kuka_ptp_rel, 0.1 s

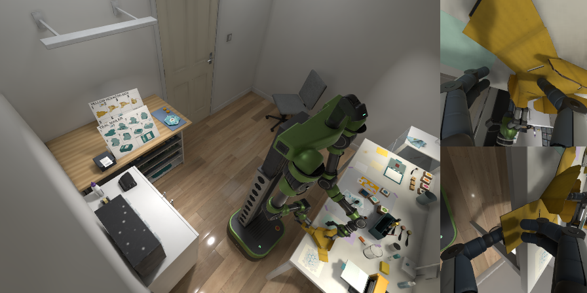R joints -69 -10 82 -4 -70 64, 285 59 757, 69 8 -72, 72 9 69, 20, tips 0 -19 129, 12 18 130, -12 18 131. L joints 3 10 62 43 -86 114, 413 150 783, -49 -13 -86, 40 -91 -9, 80, tips 0 49 146, 12 -48 147, -12 -48 147. Torso joints 743. Base. Camera 182 -910 2278, -44 48 -76, 65 75 10

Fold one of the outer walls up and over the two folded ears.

R: PTP_REL {A1 -0.07, A2 0.10, A3 -0.09, A4 -0.14, A5 -0.03, A6 0.17}
L: GRIP(84.9)
